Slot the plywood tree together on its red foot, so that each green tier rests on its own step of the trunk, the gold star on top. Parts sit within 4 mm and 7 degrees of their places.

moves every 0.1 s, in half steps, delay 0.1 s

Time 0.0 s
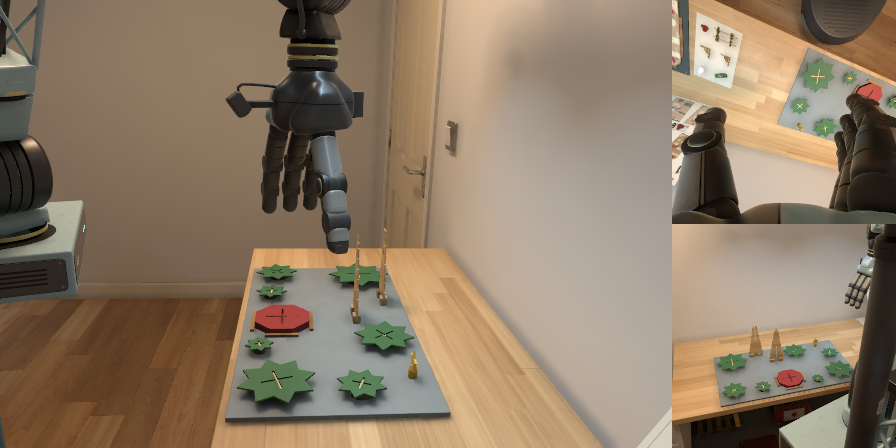C517 R496550416500600500464500593152t500408676i530590678m500590678r470590678e396436455

hold
Ri500503499r500503499
Ri500513494r500513494
Ri500520490r500520490
Ri500528483r500528483
Ri500522485r500522485
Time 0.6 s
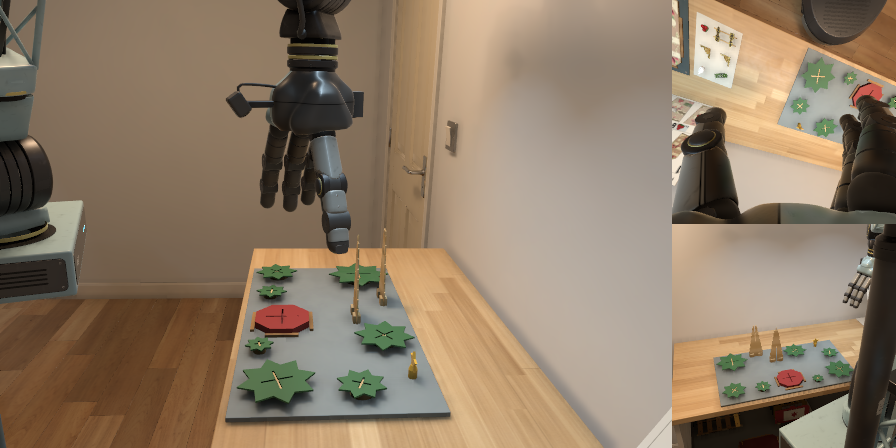C517 R496550416500600500464500593152t500408676i530605671m500590678r470605671e396436455

Ri500512491r500512491
Ri500506494r500506494
hold
hold
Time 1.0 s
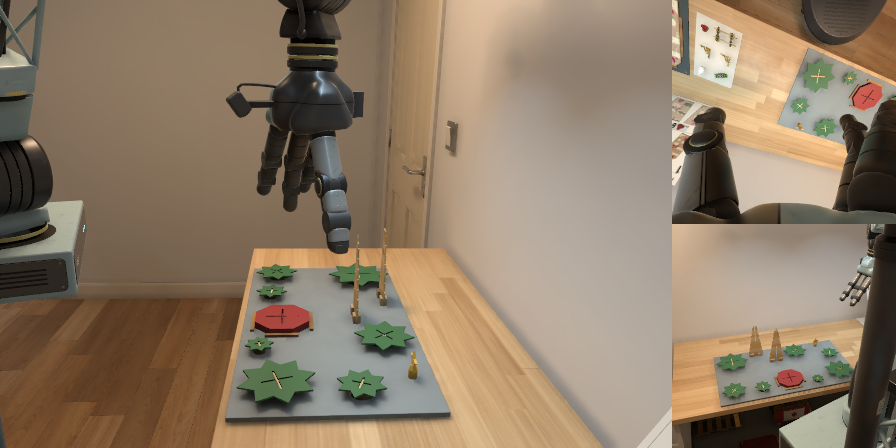C517 R496550416500600500464500593152t500407676i530621660m500590678r470621660e396436455

R502500508t500504500m500497500
R505502519t500507500m500493500
R513506542500502500500t500510500m500490500
R521510568500504500500t500511500m500490500
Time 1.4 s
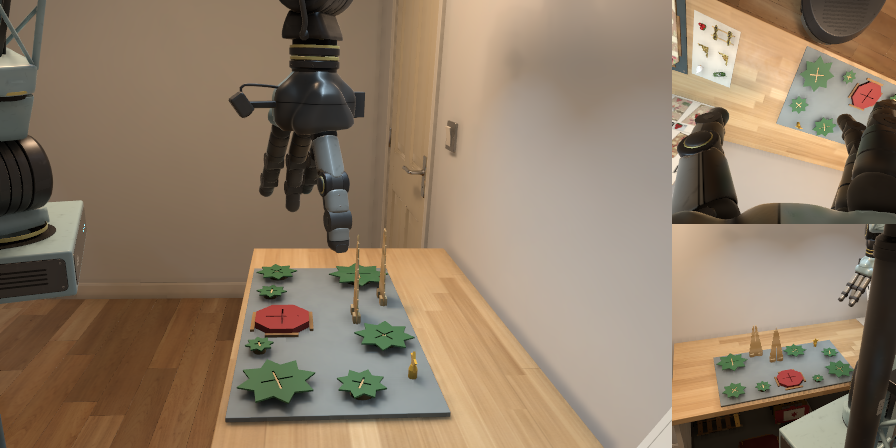C517 R496550419500600500464500593149t500413676i530619662m500585679r470619662e396435456

R528516588500506500500t500510499m500490499
R530520599500506500500t500508499m500490499
R531522601500508500500t500506499m500489499
R532522604500508500500t500506500m500489500
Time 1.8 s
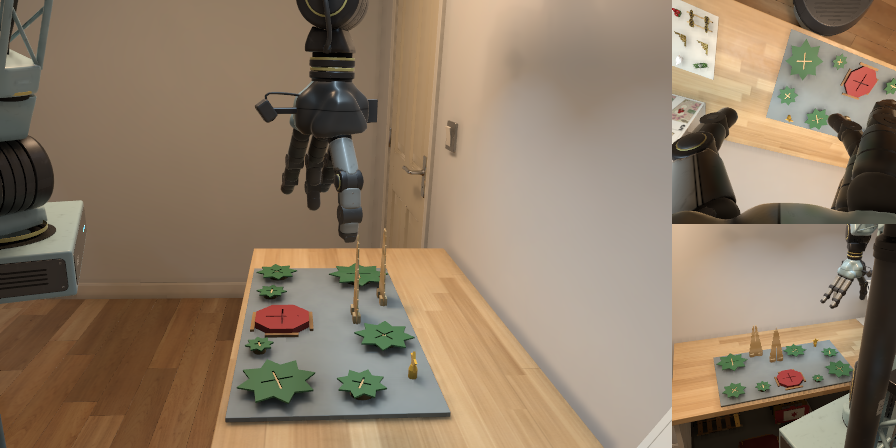C517 R502554437500600499468501595124t500424676i530619662m500571678r470619662e399436459

R532522604500508500500t500507500m500489500
R533522602500506500500t500508500m500489500
R531522601500506500500t500508500m500489500
R530522603503508499500t500509500m500489500
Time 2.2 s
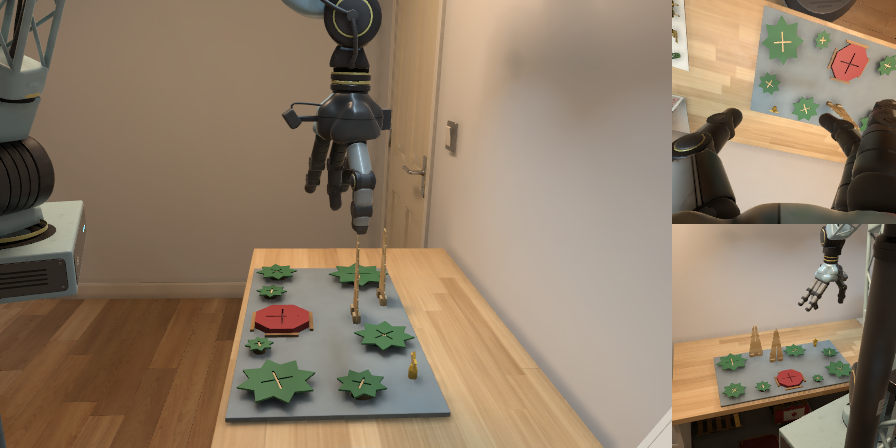C517 R510559462500600499474501597101t500432676i530619662m500556678r470619662e407438465

R532522604503508499500t500509500m500488500
R533524602500508500500t500509500m500488500
R533526602500506500500t500509500m500489500
R531526601501506498500t500509500m500495500
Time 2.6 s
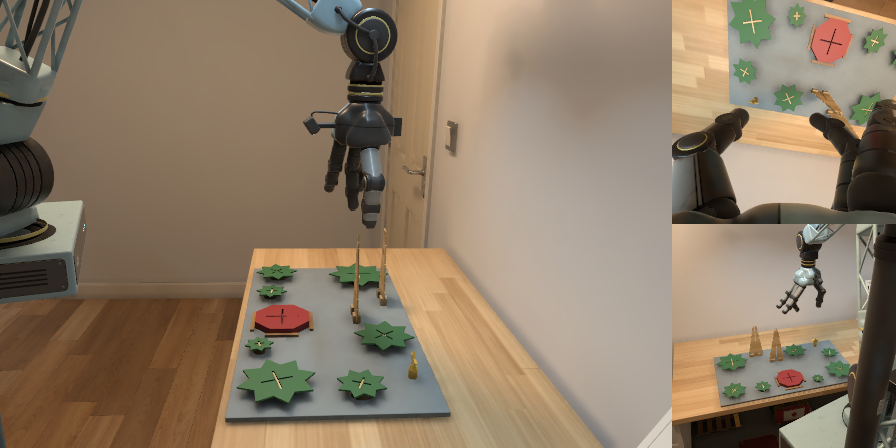C517 R516563481499600499480501598080t500441676i530619662m500544678r470619662e413440469

R529526600501508498500t500509500m500496500
R529528600500508500500t500510500
R533530602500508500500t500511500
R531530601501508498500t500501500m500498500
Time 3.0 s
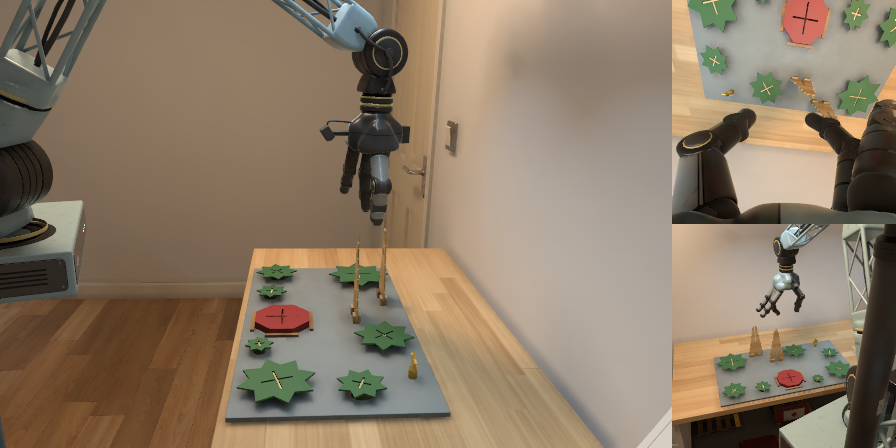C517 R523570505499600499486501599064t500452676i530619662m500539678r470619662e426447478

R530532599501508498500t500506499i500504497m500488498r500504497
R530534599501506498500t500502500i500506495m500499500r500506495
R529540593501506498500t500505500
R525542584501506498500t500504500m500506501
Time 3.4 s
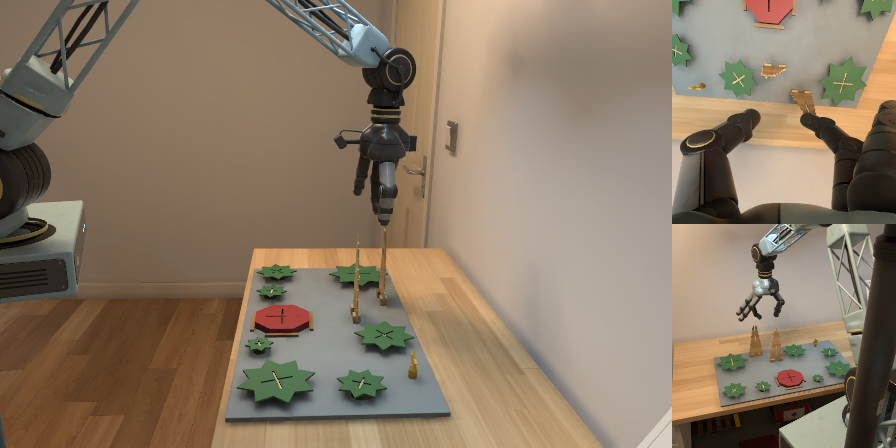C517 R529576524499600499491501600055t500456676i530623659m500534677r470623659e433452485

R518538561i500501499r500501499
R512532535
R506520513
hold
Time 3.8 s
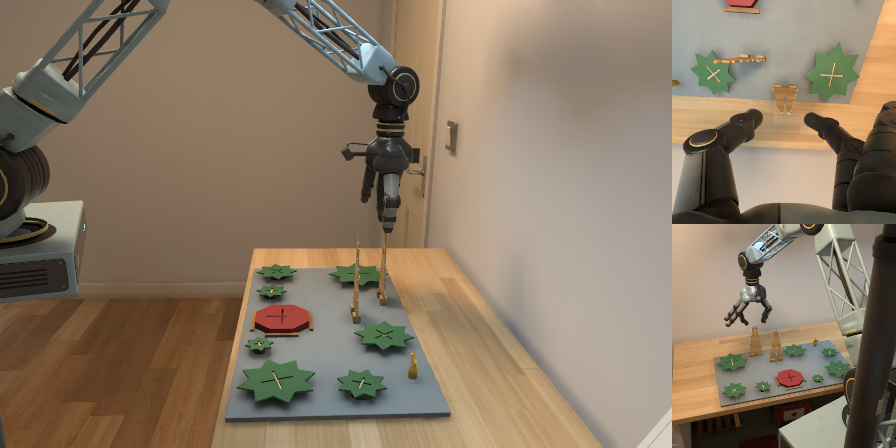C517 R533584535500600499493501600056t500459676i530623658m500538678r470623658e441460492

hold
Ri500502498r500502498
hold
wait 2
R500510500
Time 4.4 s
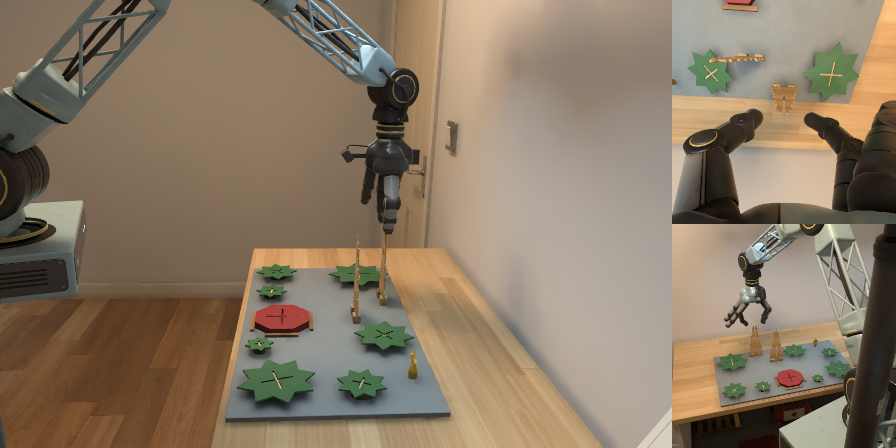C517 R533584535500600499493501600056t500459676i530623659m500538678r470623659e441459492

R500522500
R500542500
R502556501
R502566501
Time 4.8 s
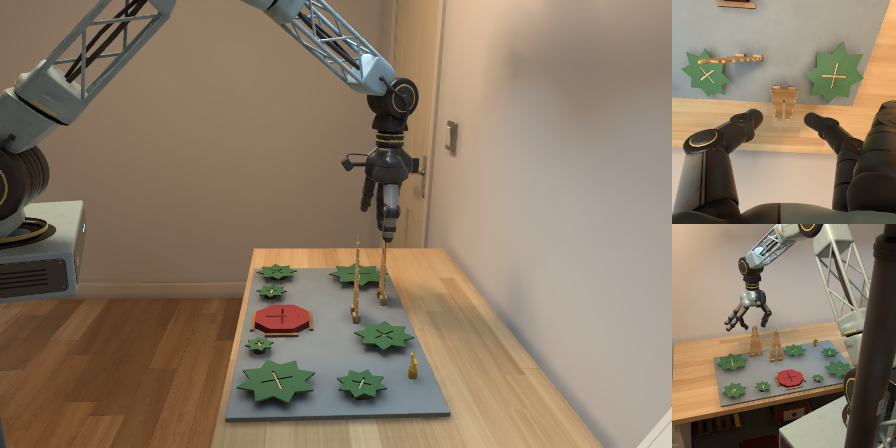C517 R533590535500600499493501600056t500459676i530623659m500538678r470623659e443461493

R500568500
R501562498
R499554497t500502500i500502498m500499500r500502498
R498540499t500505500m500495500
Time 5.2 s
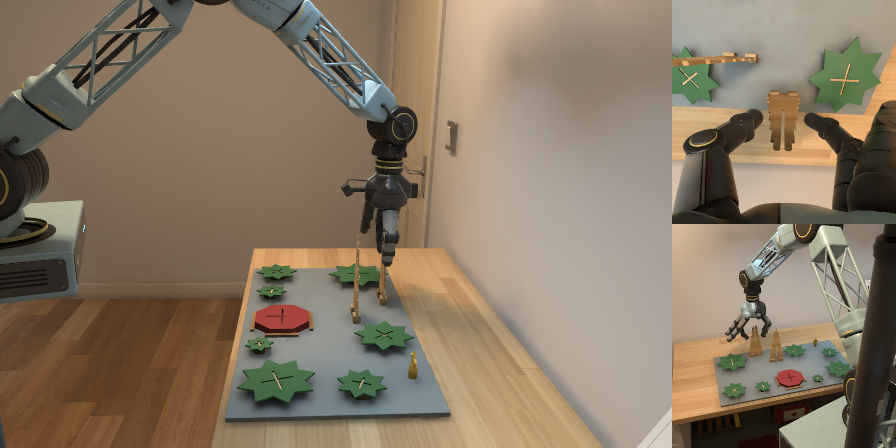C517 R533604535500600499493501600056t500459676i530623659m500538678r470623659e449467494

R500526500t500508500m500492500
R500512500t500511500m500489500
Rt500502500m500498500
Rt500505499i500501499m500493498r500501499
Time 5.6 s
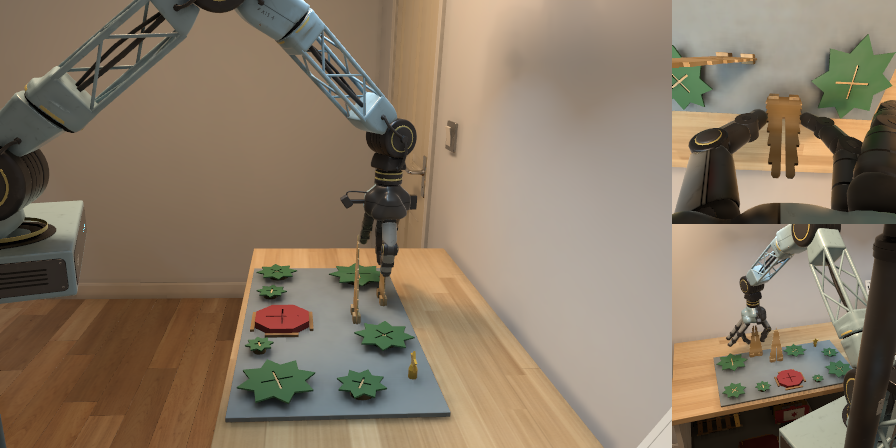C517 R533609535500600499493501600043t500466676i530622659m500532678r470622659e451470495

Rt500508498i500497503m500486496r500497503
Rt500511497i500493506m500483495r500493506
Ri500491507r500491507
Rt500513497i500491507m500483495r500491506
Ri500493505r500493505
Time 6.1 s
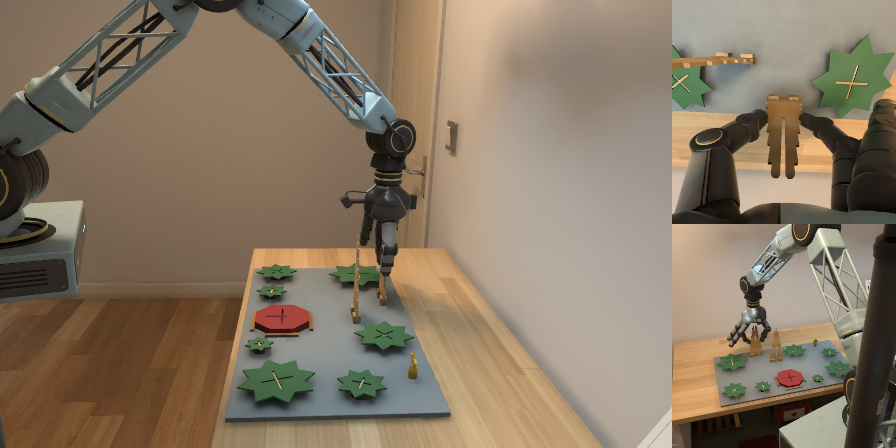C517 R533609535500600499493501600041t500466676i530616665m500530678r470616665e451469495

Rt500512497r500494504
Ri500497502m500482495r500492505
R500498500i500497502r500495503
R500488500r500496502
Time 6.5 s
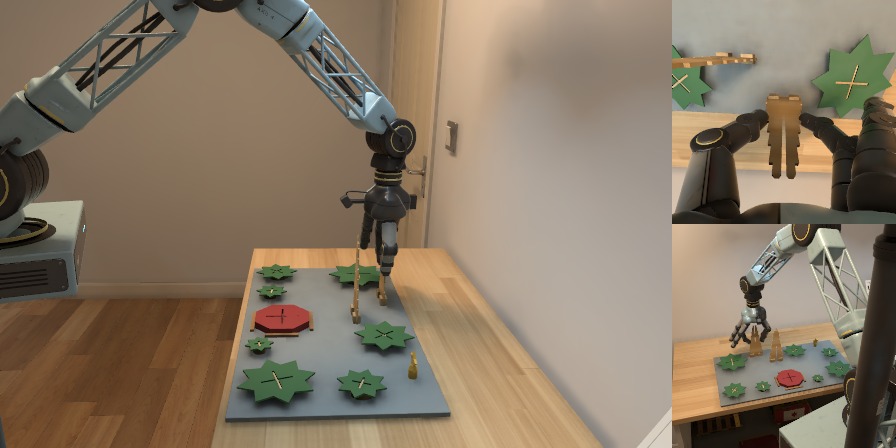C517 R533609535500600499493501600041t500467676i530609670m500531678r470607671e451469495

R500478500r500497502
R500466500
R500460500r500497501
R500458500r500499500
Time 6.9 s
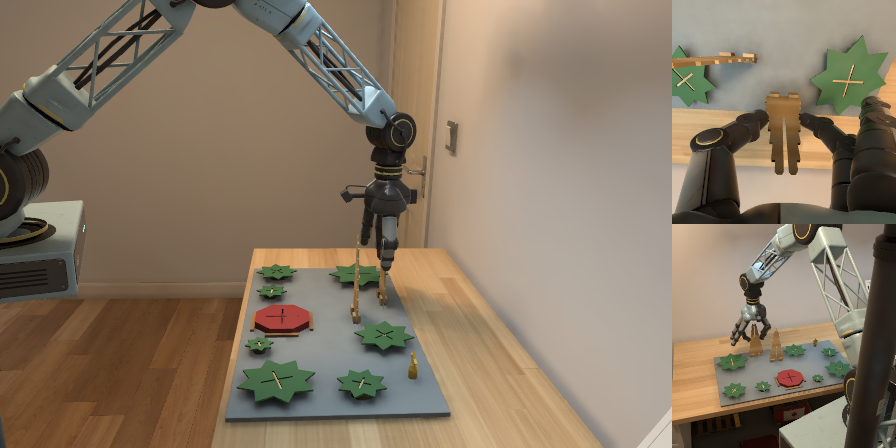C517 R533605535500600499493501600041t500467676i530607671m500531678r470603673e449467494

R495458501
R476458505r500497501
R457456507
R430458508502500501500
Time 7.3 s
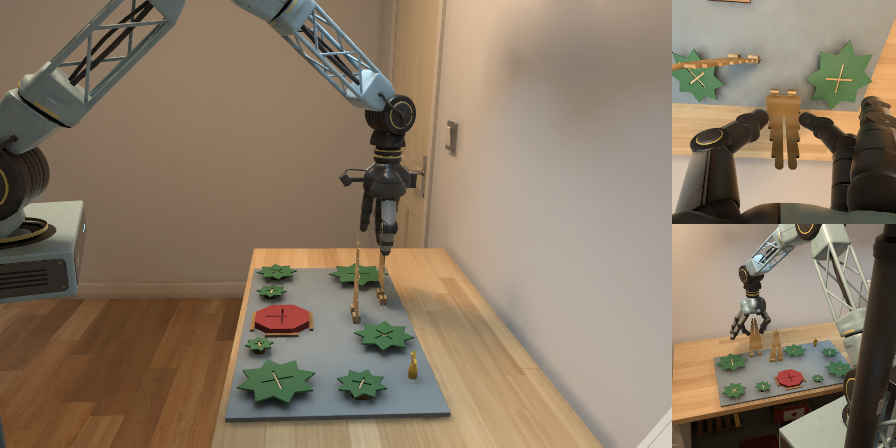C517 R531596535500600499493501600041t500467676i530607671m500531678r470600674e445463493

R410468503r500496501
R398478492
R397486482
R401492468502500501500
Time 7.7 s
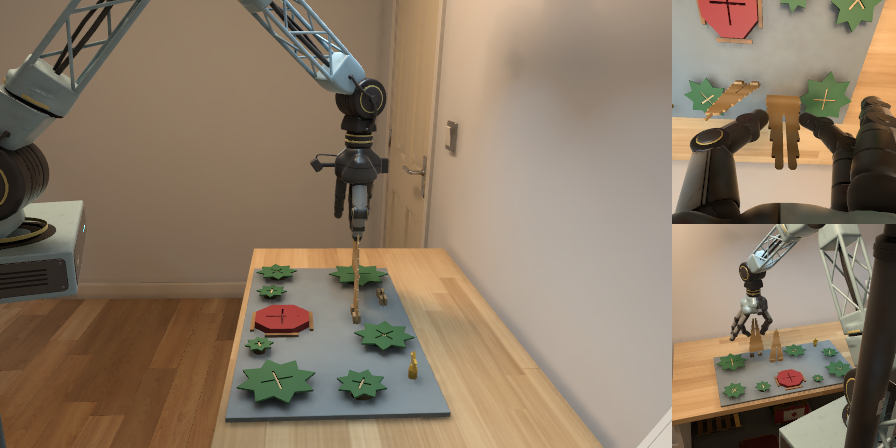C517 R514589536500600500493500600041t500467676i530607671m500531678r470595676e431452491

R407498457
R413502442
R420508435
R430514425
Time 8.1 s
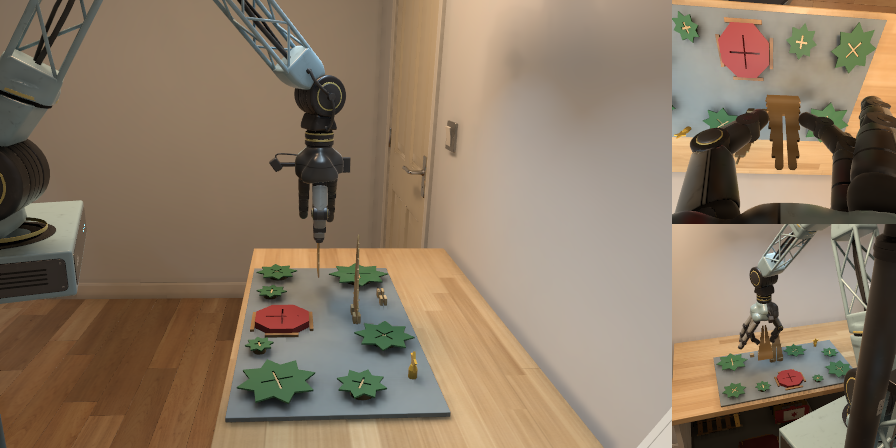C517 R494589527501600501493499600040t500467676i530607671m500531678r470594676e417442487

R441518419
R454524420502500501500
R466530431
R482530455
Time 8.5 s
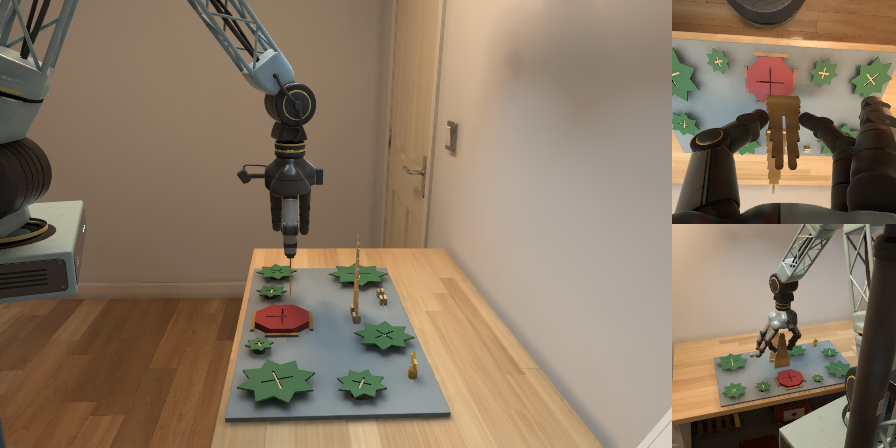C517 R480593509501600502493498600040t500467676i530607671m500531678r470594676e408438479

R493526477
R498514492
hold
R500500500
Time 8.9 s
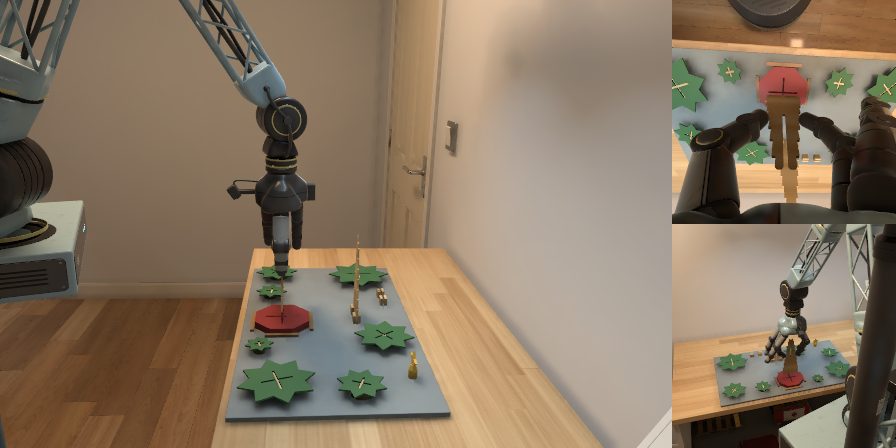C517 R479598505500600502493498600040t500467676i530607671m500531678r470594676e410439478

hold
hold
hold
hold
hold
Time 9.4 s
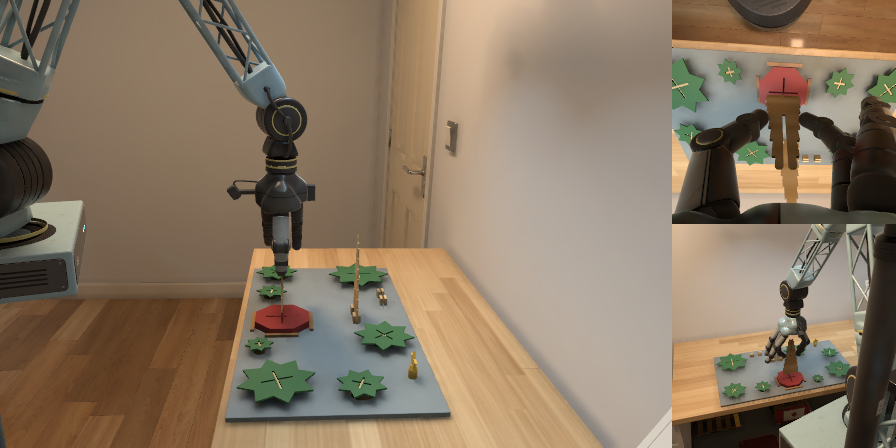C517 R479598505500600502493498600040t500467676i530607671m500531678r470594676e410439478

hold
R500510500502500501500
R501520498504500500500
R501526498
R499524497
R500518500
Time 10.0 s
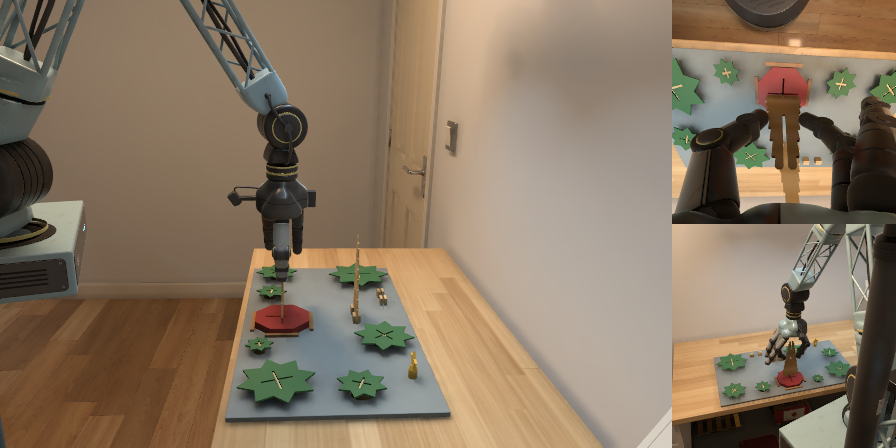C517 R479601504500600504493496600040t500467676i530607671m500531678r470594676e413440478

R500512500
R500506500
R500504500
R500502500
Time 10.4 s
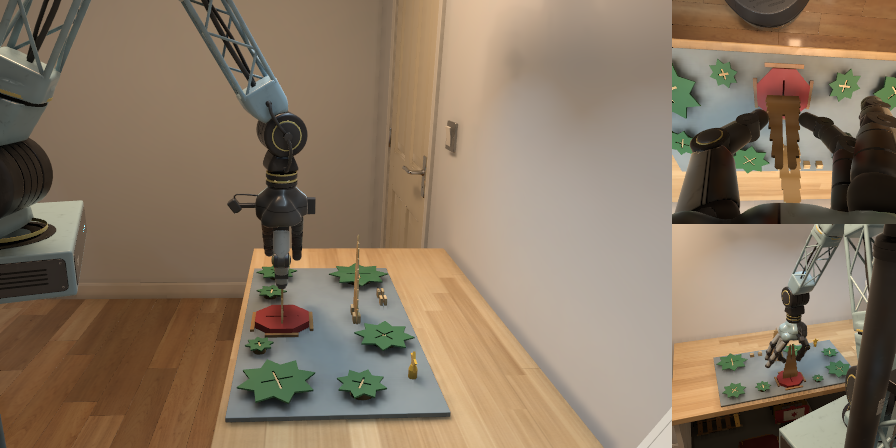C517 R479604504500600504493496600040t500467676i530607671m500531678r470594676e415441478

hold
hold
hold
hold
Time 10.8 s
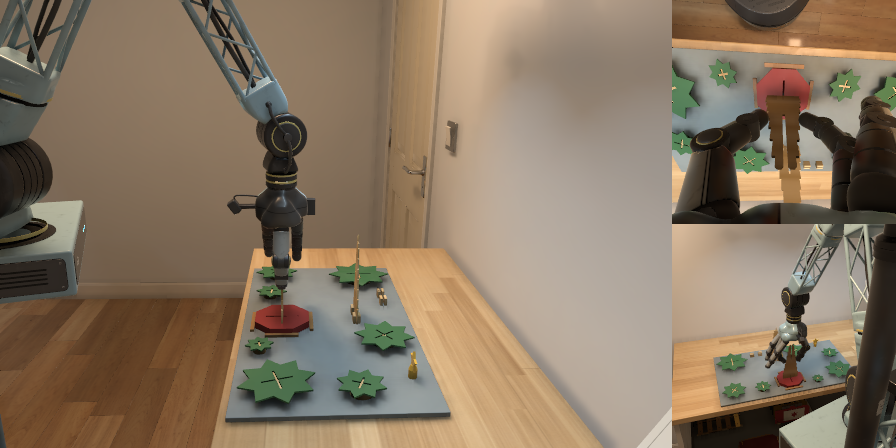C517 R479604504500600504493496600041t500467676i530607671m500531678r470594676e416441478

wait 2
R499504502
R501508503497502501500
R501512503
R501510503498500499500
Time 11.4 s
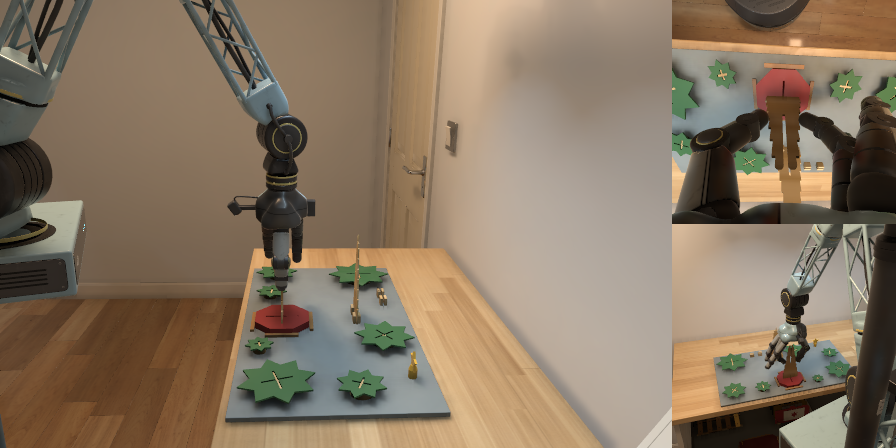C517 R479605505500600503494497600040t500467676i530607671m500531678r470594676e416442478

hold
hold
Rt500509498m500487497
R500502500t500503499m500495499
Rt500499500m500501500
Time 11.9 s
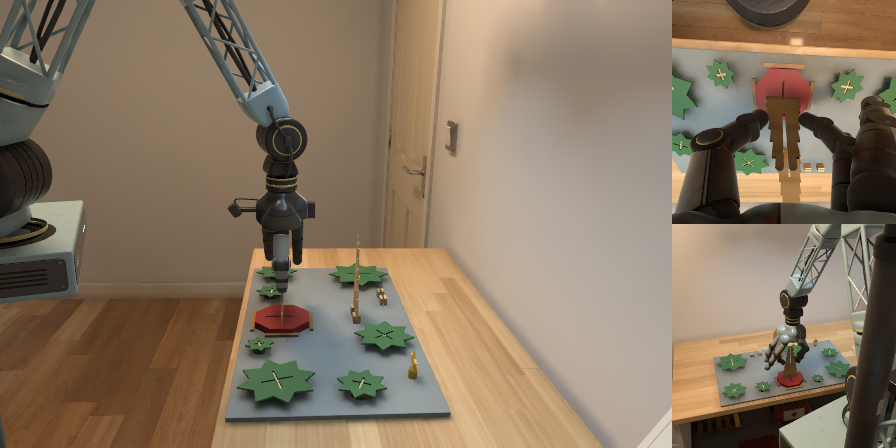C517 R479606505500600503493497600041t500467676i530607671m500531678r470594676e417442479

hold
Rt500499500
Rt500499500m500501500
Rt500497500i500502499m500503500r500504498
Rt500493500i500507495m500506500r500512494
Rt500494500i500512491r500516491
Rt500496500r500521488
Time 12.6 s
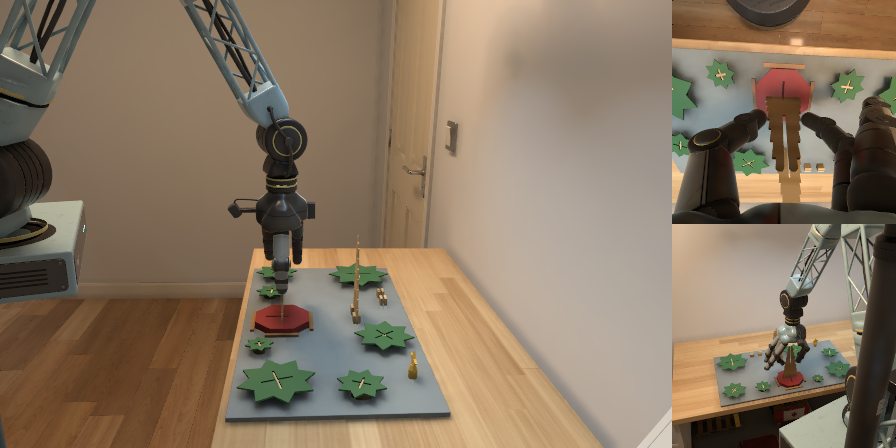C517 R479607505500600503493497600049t500463676i530609670m500535678r470598674e417442479

Rm500501500r500514491
Rr500511492
Ri500505496r500507494
Ri500505496r500507495
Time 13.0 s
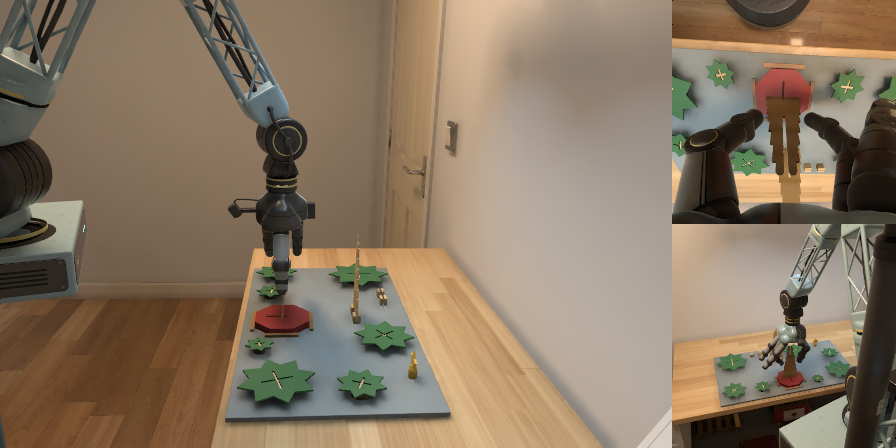C517 R479607505500600503493497600056t500459676i530616664m500538678r470618663e417442479

Ri500505496
Ri500505495
Ri500504496
Ri500504496r500502498
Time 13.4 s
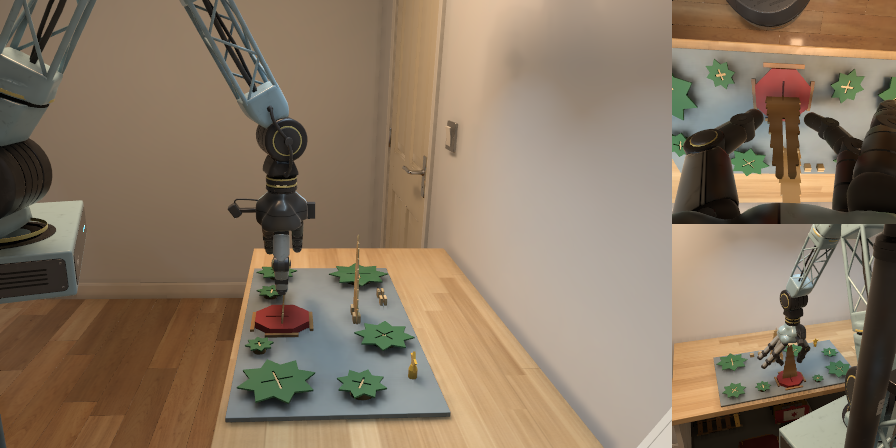C517 R479607505500600503493497600056t500459676i530621660m500538678r470623658e417442479

Rr500502498
R500498500
R500486500
R502472501r500503497
R519454504
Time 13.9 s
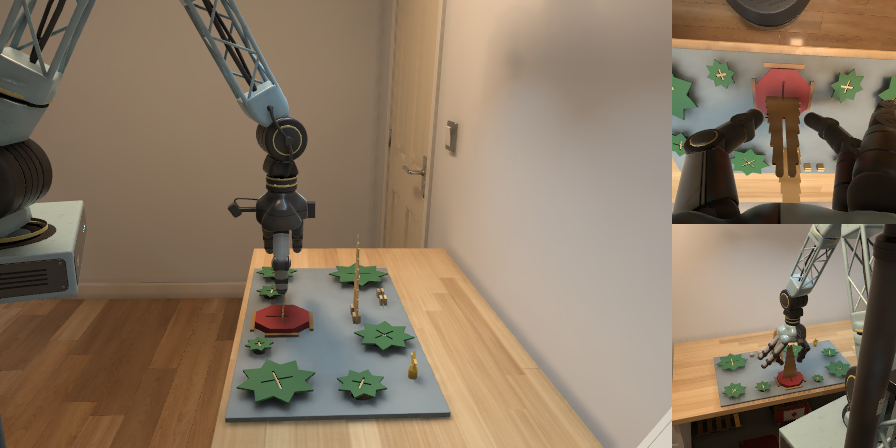C517 R479606505500600503493497600056t500459676i530621661m500538678r470622659e417442479

R542442508497500501500
R569438512
R588442519497498501500
R599448521i500505496
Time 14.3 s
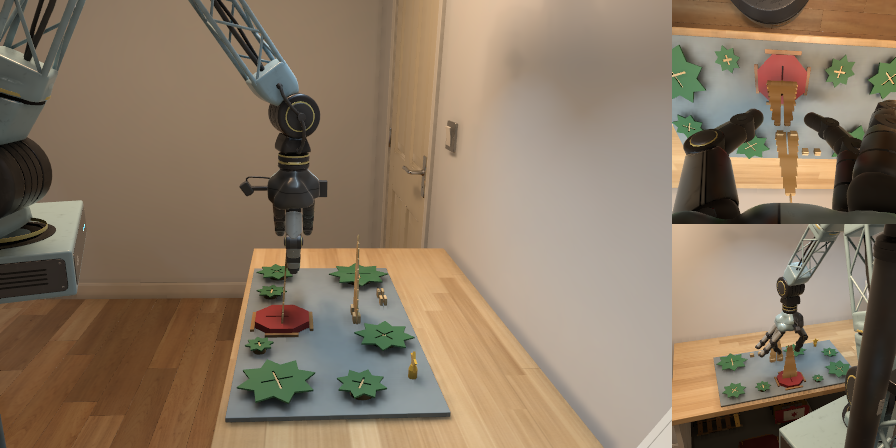C517 R487594506500600502493498600056t500459676i530621660m500538678r470622659e413440479

R599452521
R596460519498500499500
R587468518i500501499
R566484513
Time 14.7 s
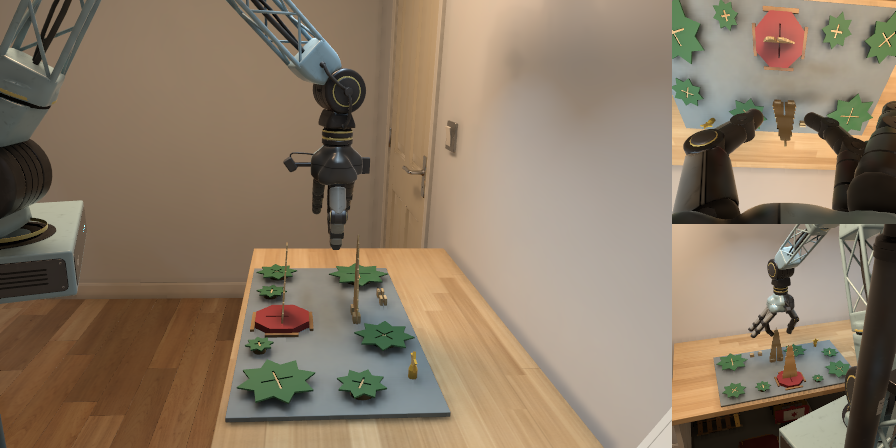C517 R509583511500600500492500600056t500459676i530625657m500538678r470622659e423446481

R540498507
R517504503498498499500
hold
hold
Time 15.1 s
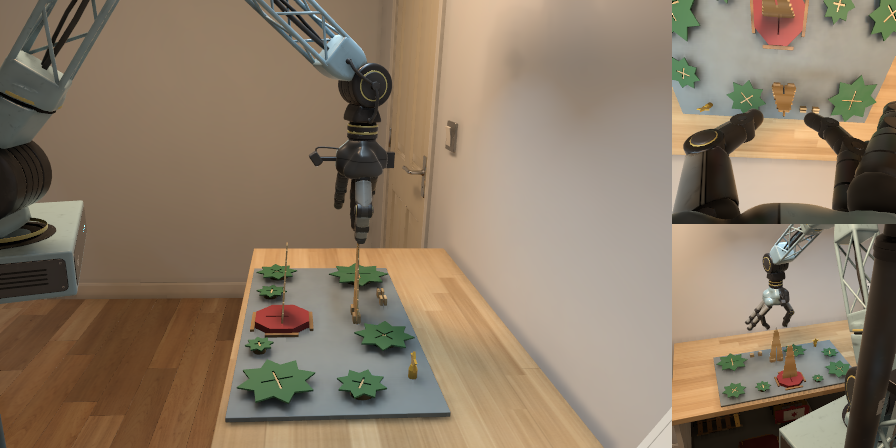C517 R517582513500600499492501600056t500459676i530625657m500538678r470622659e427448481

hold
hold
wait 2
R500510500
R500524500
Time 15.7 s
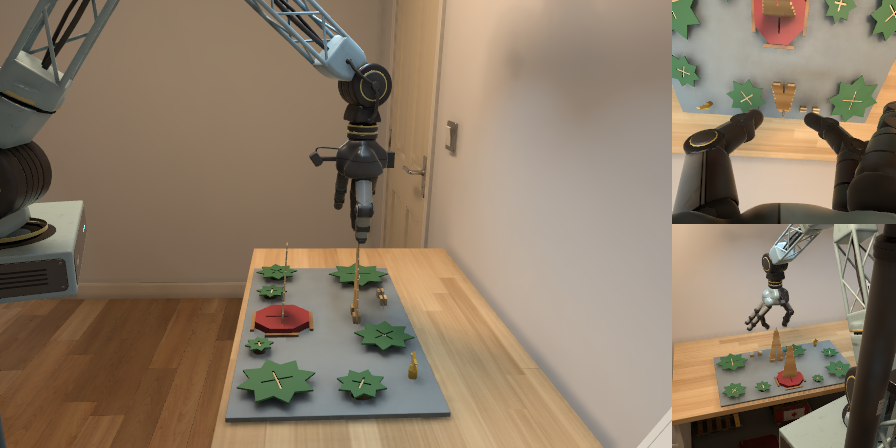C517 R517582513500600499491501600056t500459676i530625657m500538678r470622659e427448481

R498546499500502500500
R499560497
R501570498
R500572500
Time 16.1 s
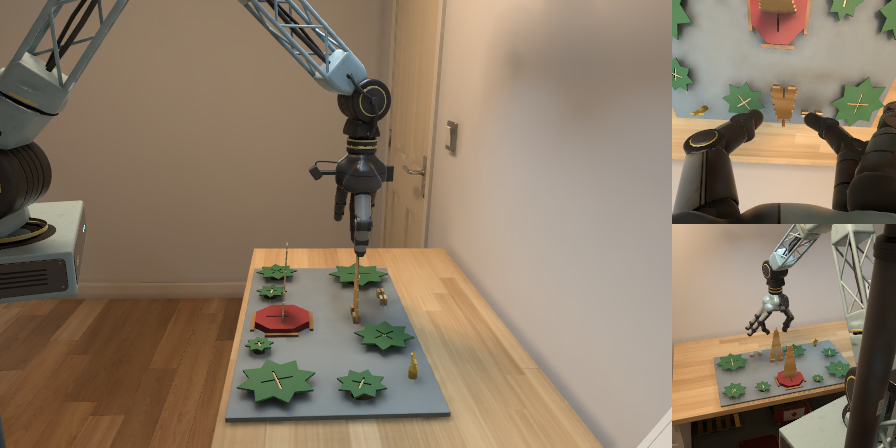C517 R517591513500600499492501600056t500459676i530625657m500538678r470622659e431451482

R500566500
R498558499t500502500m500498500r500502498
R498544499t500505500m500495500
R500528500t500508500m500492500
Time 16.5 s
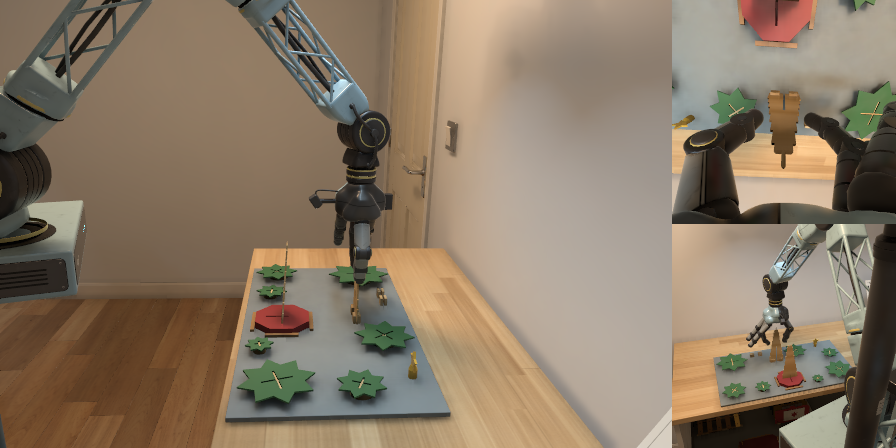C517 R517606512500600499492501600055t500460676i530625657m500538678r470622659e440457484

R500512500t500511500m500490500
Rt500502500i500499501m500497500
Rt500504499i500496503m500492498r500501499
Rt500508497i500493506m500485495r500497502
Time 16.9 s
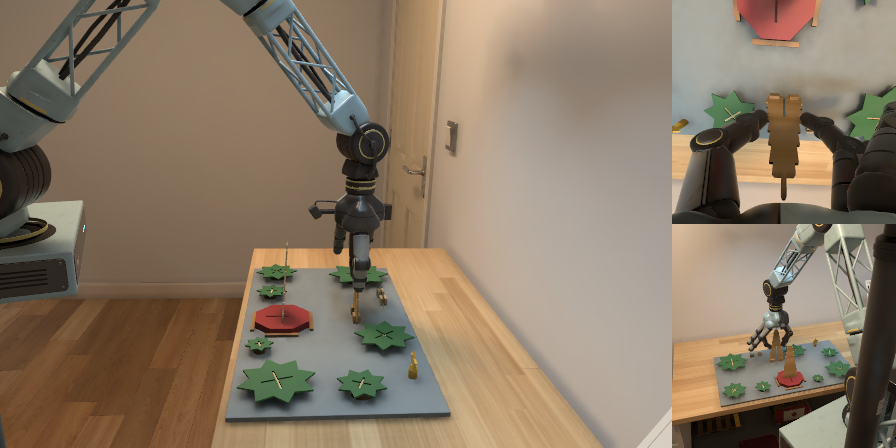C517 R517609512500600499492501600043t500466676i530625657m500532678r470621660e441458484

Rt500511497i500493506m500483495r500493505
Rt500512497i500492506m500482495r500492506
Ri500492506r500495503
Ri500492506r500499501
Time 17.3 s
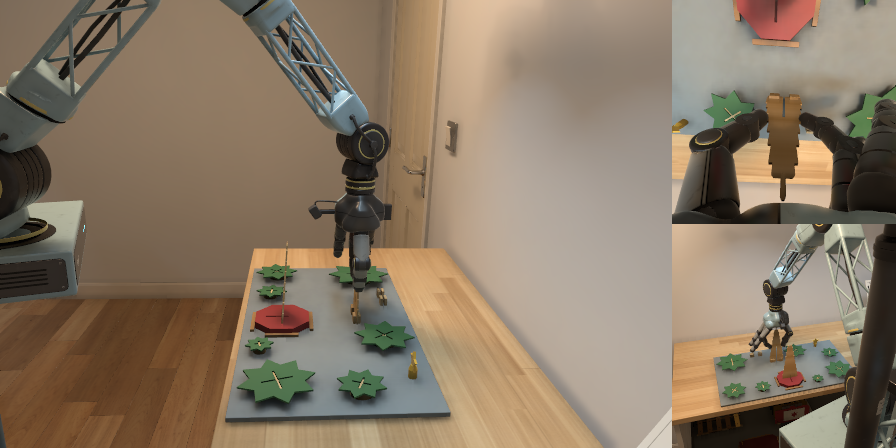C517 R517609512500600499492501600041t500467675i530617663m500530677r470611668e440458484

Ri500492505r500501499
Ri500492505r500502499
R500498500i500493504
R500488500i500493504
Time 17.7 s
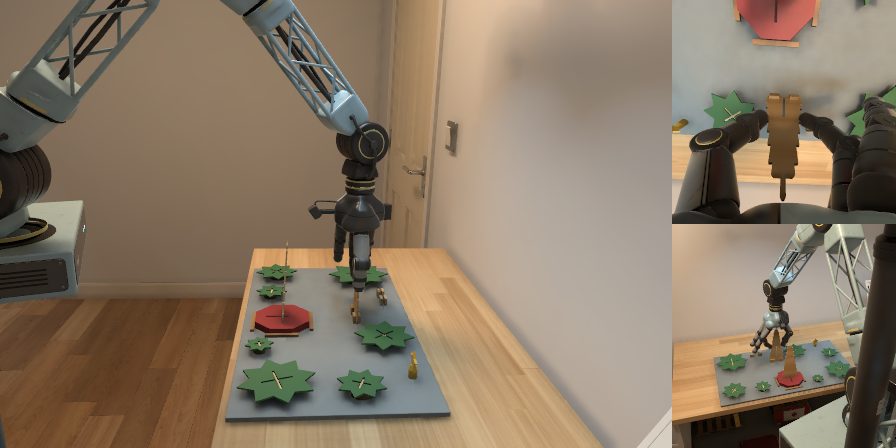C517 R517609512500600499492501600041t500467676i530607670m500530677r470606672e440458484

R500476500
R500464500i500495503
R500458500
R500456500
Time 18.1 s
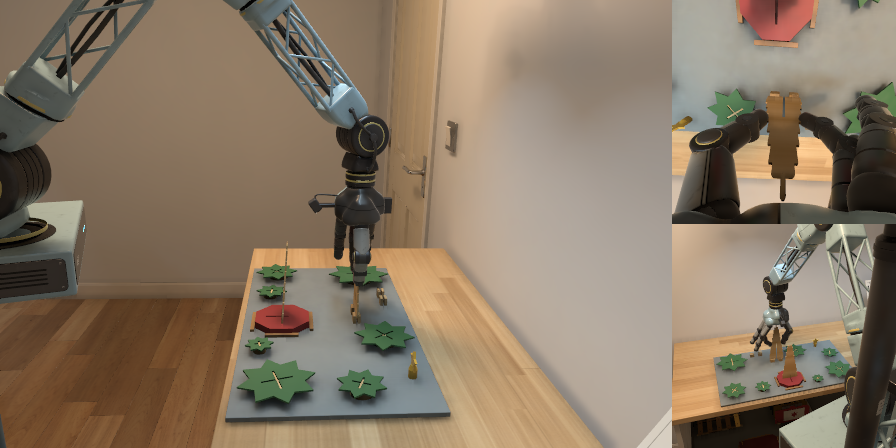C517 R517604512501600499492501600041t500467676i530600674m500530677r470607671e438456483

R500458500500502500500
R498460499502512501500
R496460500501524503500
R490458497499532502500
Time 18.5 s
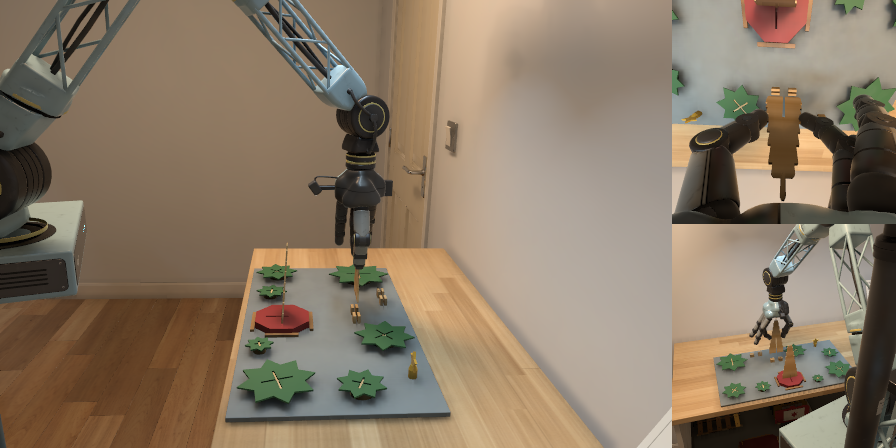C517 R517596513501600500496500600041t500467676i530598675m500530677r470607671e433452482

R488454497499534502500
R482454499501536503500
R481456496502536501500
R480460495501536503500
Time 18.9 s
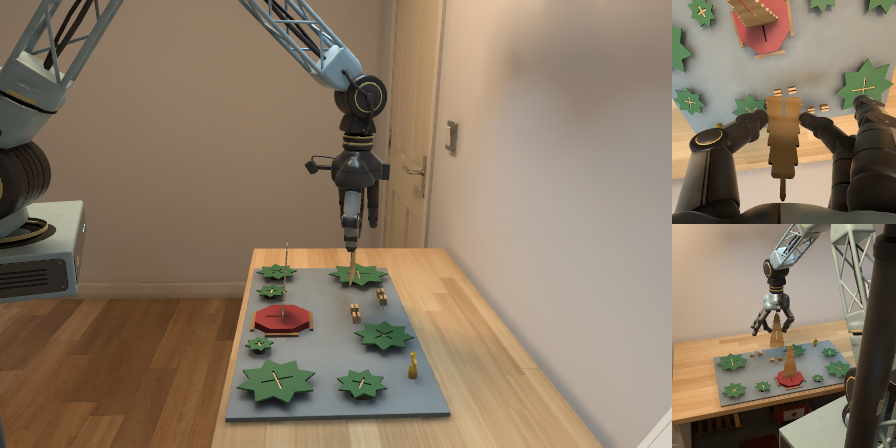C517 R514585512499600500524500597041t500467676i530598675m500530677r470607671e425446484

R475458495499536502500
R474460494499536502500
R471462495501536503500
R471464495502536501500
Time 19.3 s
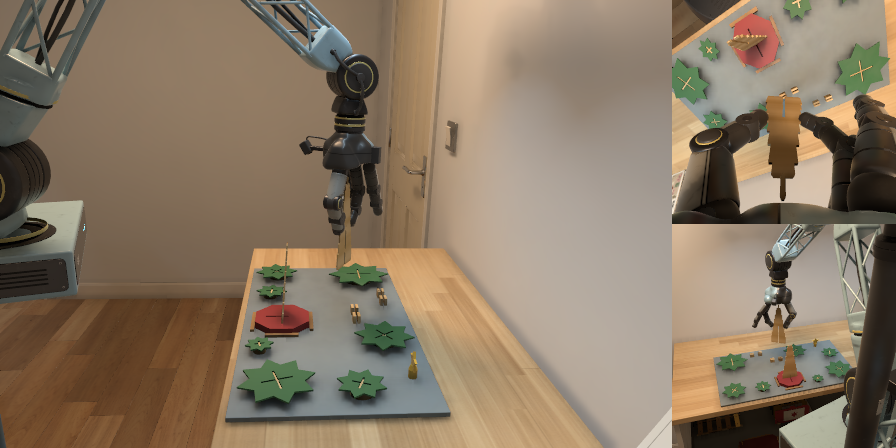C517 R509578511499600500545500589041t500467676i530598675m500530677r470607671e418443485

R471464495502536501500
R466464494501536503500
R466466492501536503500
R466468492499536502500
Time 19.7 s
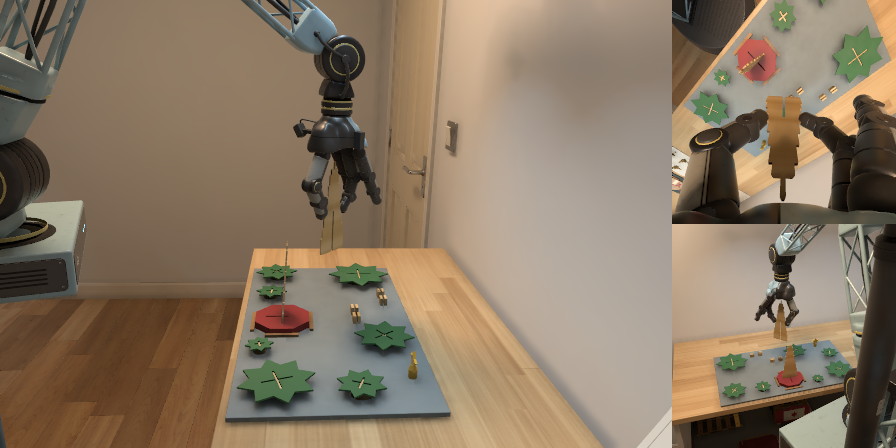C517 R502570510499600502567499574041t500467676i530598675m500530677r470607671e409439485

R465470493499536502500
R463470492502536501500
R463472492502536501500
R461472491502536501500
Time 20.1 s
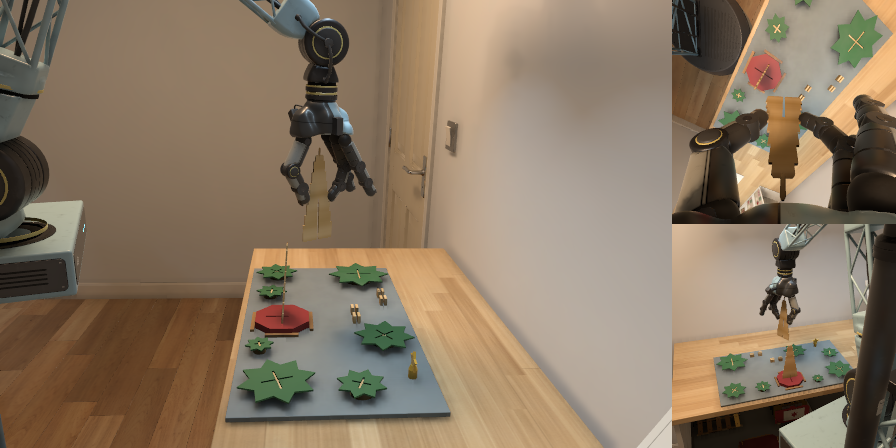C517 R495564508499600503585499553041t500467676i530598675m500530677r470607671e399435484

R461474491501536503500
R459476490501536503500
R458480492502536501500
R458490492500532500500
